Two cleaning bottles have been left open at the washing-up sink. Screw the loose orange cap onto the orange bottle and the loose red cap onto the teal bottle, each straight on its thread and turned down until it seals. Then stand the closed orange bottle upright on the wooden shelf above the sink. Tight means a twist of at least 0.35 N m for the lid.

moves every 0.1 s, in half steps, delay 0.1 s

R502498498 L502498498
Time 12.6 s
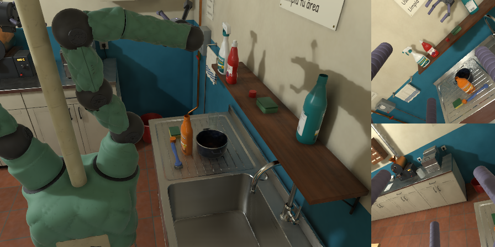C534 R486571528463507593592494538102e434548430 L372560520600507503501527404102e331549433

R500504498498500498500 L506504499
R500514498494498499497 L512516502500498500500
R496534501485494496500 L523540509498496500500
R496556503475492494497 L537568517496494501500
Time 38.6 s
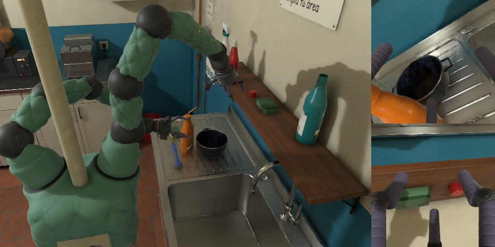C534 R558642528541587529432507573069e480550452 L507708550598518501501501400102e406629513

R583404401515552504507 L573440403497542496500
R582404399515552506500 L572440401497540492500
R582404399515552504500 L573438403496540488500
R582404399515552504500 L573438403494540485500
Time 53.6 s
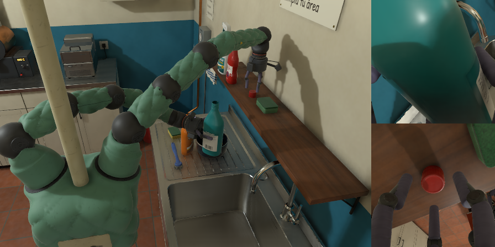C534 R586651557500600500523500403057e520590498 L540684510585500447447500415096e429632499

R495534497
R495524495
R495512495
hold
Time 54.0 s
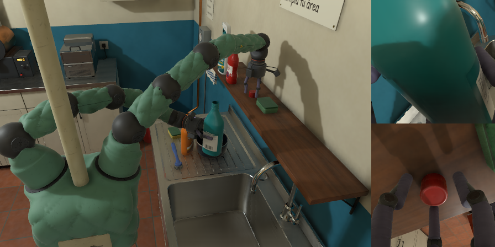C534 R586657558500600500523500403057e520590498 L540684510585500447447500415096e429632499

hold
R497498496500500500463
R497496496
hold
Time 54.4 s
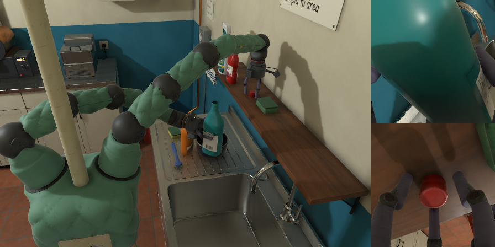C534 R586658558500600500523500403057e520590498 L540684510585500447447500415096e429632499

hold
hold
hold
hold
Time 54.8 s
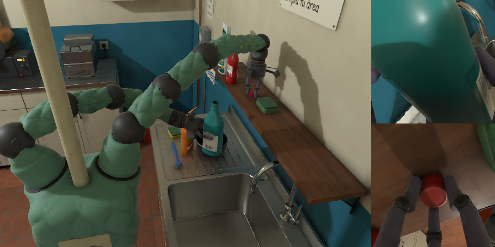C534 R586658558500600500523500403035e520590498 L540684510585500447447500415096e429632499

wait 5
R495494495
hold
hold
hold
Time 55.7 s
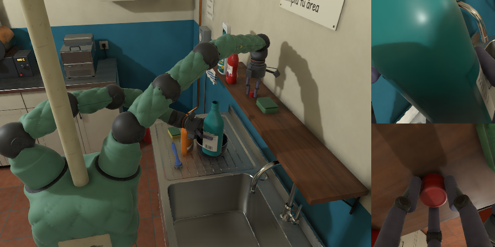C534 R586658558500600500523500403034e520590498 L540684510585500447447500415096e429632499

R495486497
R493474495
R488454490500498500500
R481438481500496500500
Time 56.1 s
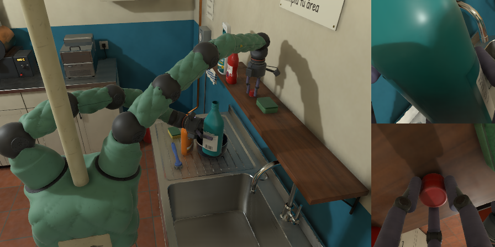C534 R585655557500600500523500403035e519589498 L540684510585500447447500415096e429632499

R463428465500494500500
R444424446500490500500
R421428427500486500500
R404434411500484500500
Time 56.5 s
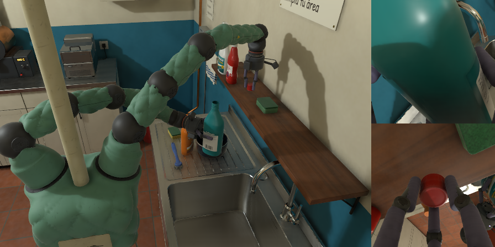C534 R580645552500600500527500404036e515580493 L540684510585500447447500415096e429632499

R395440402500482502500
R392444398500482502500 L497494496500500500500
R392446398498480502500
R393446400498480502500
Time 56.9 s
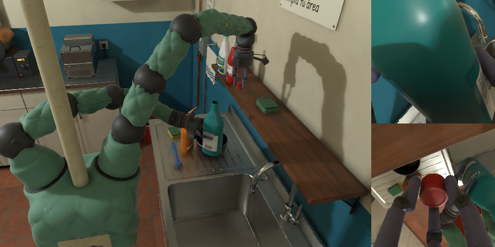C534 R563635536501600501537501407036e502561476 L540684510585500447447500415096e430633499

R393446400498480502500
R395446400498482502500
R402454407498482502500
R413466418498484502500
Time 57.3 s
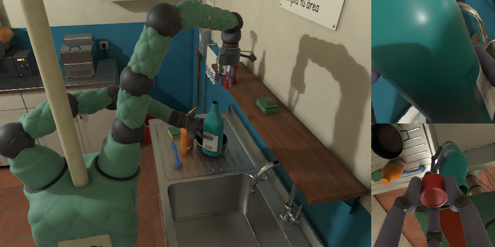C534 R545627520500600500547500412034e486550458 L540684510585500447447500415096e430633499

R432484437498486500500
R453498456500490500500
R472506474 L498494498
R486508486500496502500
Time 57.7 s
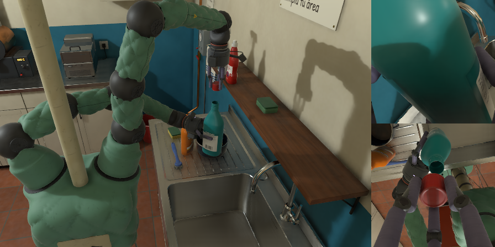C534 R534625509500600500554500416034e475547446 L540684510585500447447500415095e430633499

hold
hold
hold
hold
R499508496
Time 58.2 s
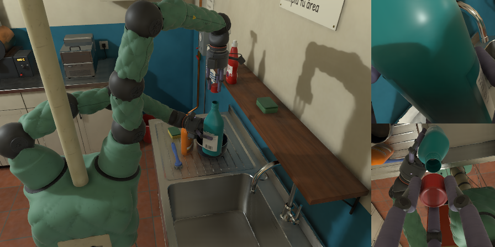C534 R534626509500600500555500416034e474547446 L540684510585500447447500415095e430633499

R501524496
R503542495
R504554497
R502554498
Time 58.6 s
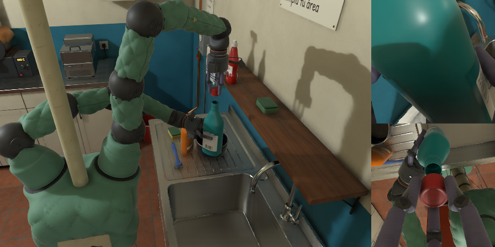C534 R534632509499600500555500416034e476547447 L540684510585500447447500415095e430633499

R499550496
R497538496
R497526496
hold
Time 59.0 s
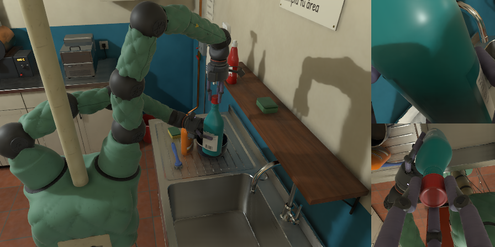C534 R535640509500600500555500416034e477548449 L540684510585500447447500415095e430633499

R497504496
hold
hold
hold
R497504496
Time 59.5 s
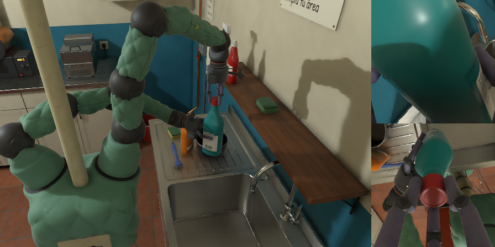C534 R535641509500600500555500416034e477548450 L540684510585500447447500415095e430633499

R497512496
R497518496
R497518496500504498500
R497512496500526498500
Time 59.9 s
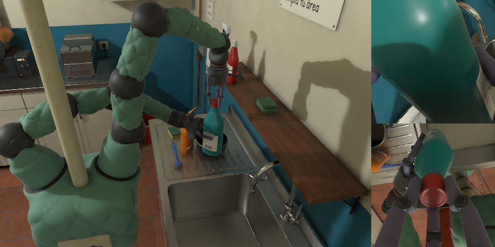C534 R535644509500600500554500416034e478548451 L540684510585500447447500415096e430633499

R497506496500554500500
R497502496500586498500
R497500496500608498500
R497500496500622498500
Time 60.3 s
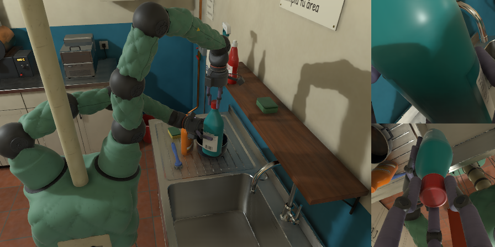C534 R535645509499600500515500401034e478548451 L540684510585500447447500415095e430634499

R497500496500630498500
R497500496500632498500
R497500496500632498500
R497500496500632498500
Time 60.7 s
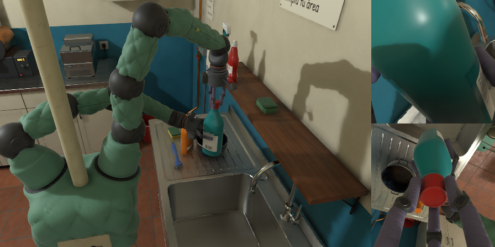C534 R535645509500600500443500418034e478548451 L540684510585500447447500415095e430634499

R497500496500632500500
R497500496500632500500
R497500496500632500500
R497502496500632500500
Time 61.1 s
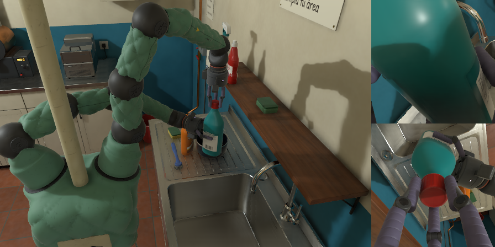C534 R535645509500600500402500480034e478549451 L540684510585500447447500415095e430633499

R497502496500630500500
R497500496500630500500
R498500498500632500500
R498500498500632500500
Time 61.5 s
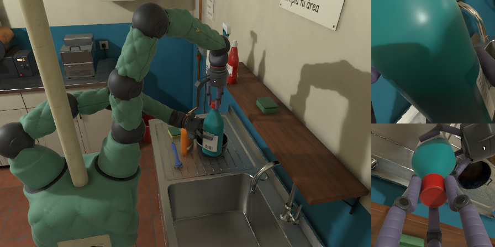C534 R535645509500600500411500545034e478549451 L540684510585500447447500415095e430633499

R498500498500632500500
R497500496500632498500
R497500496500632498500
R497500496500632498500
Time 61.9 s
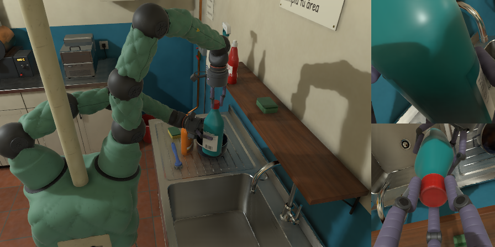C534 R535645509499600500467500594034e478549451 L540684510585500447447499415095e430633499

R497500496500632498500
R497500496500632498500
R497500496500632498500
R497500496500632498500
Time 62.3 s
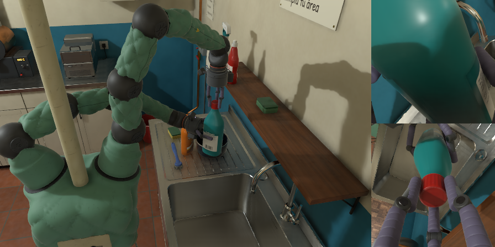C534 R535645509500600500542501591034e478549451 L540684510585500447447500415095e430633499

R497500496500628498500
R497500496502610498500
R500500498502588498500
R500500498502558498500
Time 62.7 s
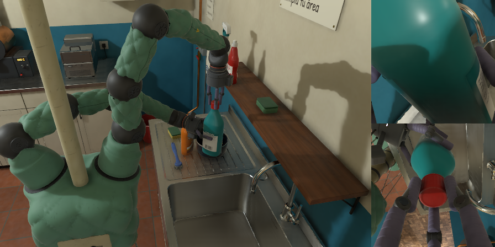C534 R534645509499600500589501546034e478549451 L539684510583500444444499417096e430634499

R500500498500538498500
R497500496
hold
hold
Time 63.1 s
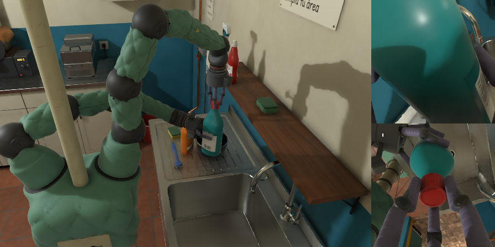C534 R535645509500600500595500530034e478549451 L539684510582501443443498418096e430636499

hold
R499498496500510500540
R499498496500508500540
R499498496500508500540
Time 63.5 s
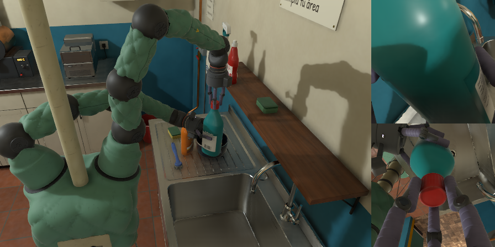C534 R535645509500600500596500529034e478549451 L539684510583501444444499417096e430635499

R497498496500508500540
R497498496500508498540
R497498496502506498540
R497498496508502497500
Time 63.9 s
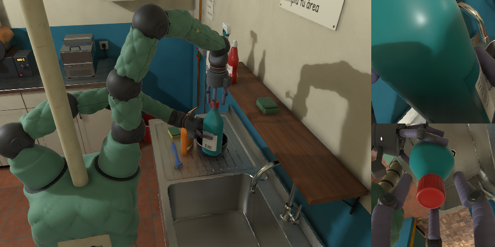C534 R535646509500600500596500527067e478549451 L540683510585500447447500415095e430633499

R497500494518502495500
R497502494531500493500
R495502493541498492500
R495504493547496489500
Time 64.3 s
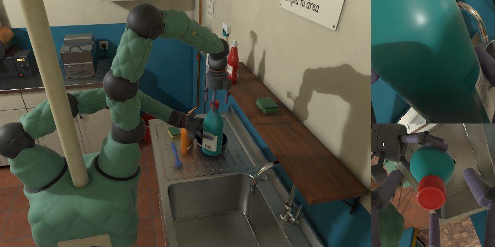C534 R535647509503599515596493526082e472548447 L540684510585500447447500415095e430633499

R495506493549496487500
R497510492551498487500
R499510492549498487500
R501510492542500486500e477498520
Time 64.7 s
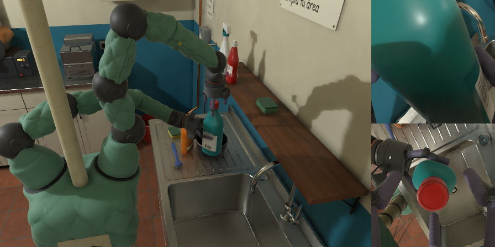C534 R534649508508590543595480524082e462548446 L539684510585500447447500415095e430633499

R501506492533500489460e487502520
R501502494521500493460
R499498496510500497460
R497496496
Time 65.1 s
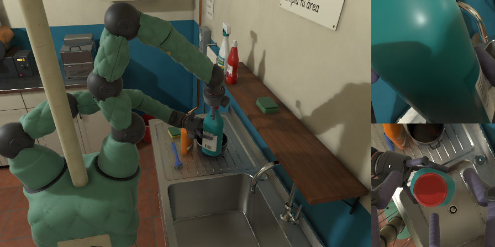C534 R534650508512582555594472521082e460548448 L540684510585500447447500415095e430633499

R497496496500500498460
R495496497500500500460
R495496497500500500472
hold
